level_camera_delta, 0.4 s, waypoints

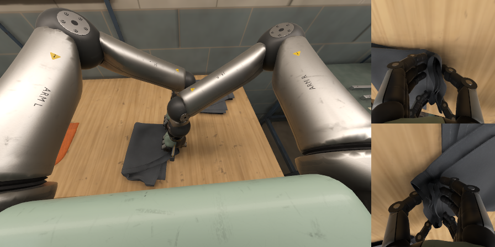R -62 583 242, -17 98 10, -98 -18 2, 29, tips 0 -24 145, 23 22 147, 0 22 147, -23 22 147. L -67 583 359, -20 98 -4, 98 20 -3, 26, tips 0 23 145, 23 -21 147, 0 -21 147, -23 -21 147. Base. Head -5 57. Camera 619, 0 84 54, 100 0 0

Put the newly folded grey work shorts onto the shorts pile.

R518501500498500488507t500496500i500503500m500503500r500504500 L518501499501500487507t500504500i500497500m500496500r500497500 B500500500 E501500
